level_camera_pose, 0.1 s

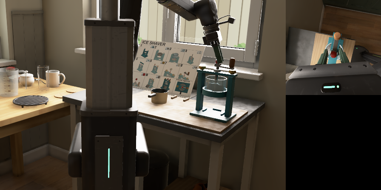R 332 238 1453, 32 94 -11, -32 0 -95, 36. Base. Camera 505, 1 27 96, 100 -3 0
R583560613532594489468500405036 B500500500

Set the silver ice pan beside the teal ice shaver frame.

R583558614533594490469501405036
